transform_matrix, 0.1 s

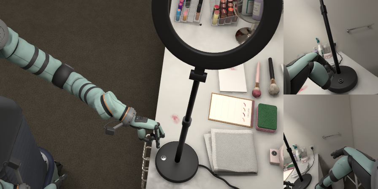R 509 -210 262, 59 63 -51, 78 -62 13, 81, tips 13 -10 103, 18 89 104, 3 90 105. L 692 24 73, 48 -50 -72, -88 -25 -41, 0, tips 18 -37 68, 14 -40 105, 5 -37 62. Camera 696 -482 1190, -6 52 -85, 99 14 2
right matrix: 0.229 0.777 0.586 0.509 0.471 -0.615 0.632 -0.210 0.852 0.131 -0.507 0.262; gripper: 0.081; thumb: 0.013 -0.010 0.103; index: 0.018 0.089 0.104; middle: 0.003 0.090 0.105
left matrix: -0.029 -0.877 0.479 0.692 -0.827 -0.248 -0.504 0.024 0.561 -0.411 -0.719 0.073; gripper: 0.000; thumb: 0.018 -0.037 0.068; index: 0.014 -0.040 0.105; middle: 0.005 -0.037 0.062

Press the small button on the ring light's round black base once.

right matrix: 0.228 0.777 0.586 0.509 0.471 -0.615 0.632 -0.209 0.852 0.132 -0.507 0.262
left matrix: -0.019 -0.869 0.495 0.705 -0.855 -0.242 -0.458 0.017 0.518 -0.432 -0.738 0.056; index: 0.014 -0.040 0.104; middle: 0.006 -0.037 0.063
